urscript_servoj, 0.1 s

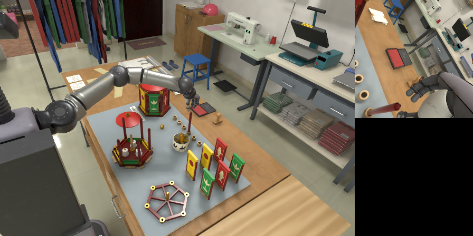R joints 122 62 -95 60 -86 57 118, 79 -763 208, -4 5 -100, 34 -94 -6, 26, tips 12 20 105, 20 58 106, 5 58 105, -8 34 56. Torso joints 831. Base. Camera -695 -153 931, 64 -44 -63, -53 -85 5
servoj([2.1303, 1.0757, -1.6521, 1.0477, -1.4970, 0.9956, 2.0665])
rq_move(173)
set_thumb([0.012, 0.020, 0.105])
set_index([0.020, 0.058, 0.106])
set_middle([0.005, 0.058, 0.105])
set_ring([-0.008, 0.034, 0.056])
set_torso([0.831])
set_base([0.000, 0.000, 0.0000])

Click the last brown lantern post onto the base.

servoj([2.1074, 1.1158, -1.5901, 1.0031, -1.4955, 0.9410, 2.0682])
rq_move(172)
set_middle([0.005, 0.058, 0.106])
set_ring([-0.008, 0.034, 0.055])
set_base([0.000, 0.000, -0.0001])
